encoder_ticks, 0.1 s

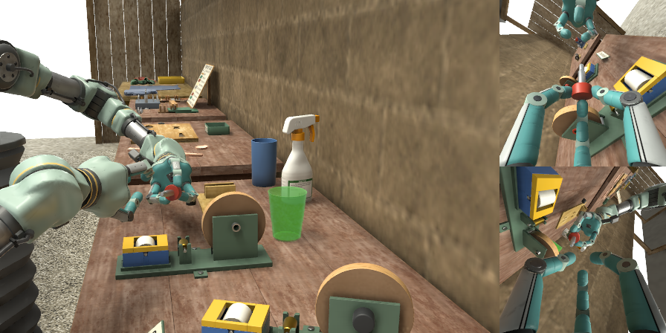R joints 42 21 -57 114 -113 47 130, 396 148 189, 0 98 -21, -19 21 96, 27, tips 0 -21 146, 18 11 147, -19 11 146. L joints -7 76 -24 108 -14 44 109, 412 283 135, 49 -86 -11, -79 -40 -46, 21, tips 0 22 146, 18 -14 146, -9 -6 142. Torso joints 429. Base. Camera 826 -623 420, -27 94 -23, 96 28 0
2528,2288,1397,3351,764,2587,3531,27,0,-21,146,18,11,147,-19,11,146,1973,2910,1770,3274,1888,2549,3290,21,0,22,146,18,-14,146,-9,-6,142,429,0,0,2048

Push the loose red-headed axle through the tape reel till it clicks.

2531,2331,1421,3380,805,2599,3515,27,0,-22,146,19,11,147,-19,11,146,1882,2956,1843,3265,2014,2423,3281,6,0,-2,133,-7,10,126,9,5,128,429,0,0,2048
